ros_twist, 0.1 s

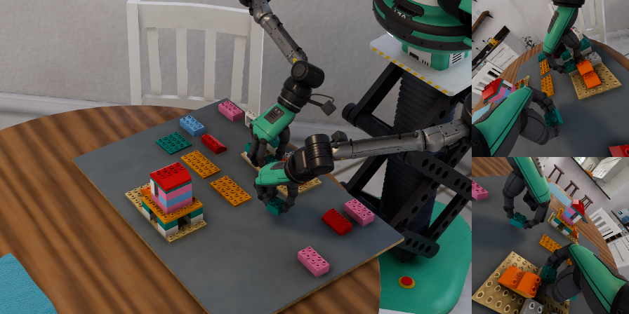R 493 -4 52, 1 -1 -100, 100 -3 1, 25, tips 14 26 124, 23 66 125, 6 66 124, -10 43 56, -22 42 51. L 573 126 59, 0 0 -100, -24 97 0, 27, tips 15 -26 124, 23 -67 125, 6 -68 125, -10 -43 56, -22 -42 51. Base. Camera 1376 1079 1162, -46 -64 -62, -81 58 1

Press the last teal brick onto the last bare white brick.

right_twist: {linear: {x: 0.002, y: 0.000, z: 0.030}, angular: {x: 0.00, y: 0.00, z: 0.00}}
right_gripper: {position: 0.010}
right_thumb: {thumb_x: -0.015, thumb_y: -0.116, thumb_z: 0.055}
right_index: {index_x: 0.003, index_y: 0.049, index_z: 0.019}
right_middle: {middle_x: 0.002, middle_y: 0.063, middle_z: 0.028}
right_ring: {ring_x: 0.000, ring_y: 0.000, ring_z: 0.000}
right_little: {little_x: 0.000, little_y: 0.000, little_z: 0.000}
left_twist: {linear: {x: 0.000, y: 0.000, z: 0.000}, angular: {x: 0.00, y: 0.00, z: 0.00}}
left_gripper: {position: 0.012}
left_thumb: {thumb_x: 0.000, thumb_y: 0.000, thumb_z: 0.000}
left_index: {index_x: 0.000, index_y: 0.000, index_z: 0.000}
left_middle: {middle_x: 0.000, middle_y: 0.000, middle_z: 0.000}
left_ring: {ring_x: 0.000, ring_y: 0.000, ring_z: 0.000}
left_little: {little_x: 0.000, little_y: 0.000, little_z: 0.000}
cmd_vel: {linear: {x: 0.000, y: 0.000}, angular: {z: 0.00}}
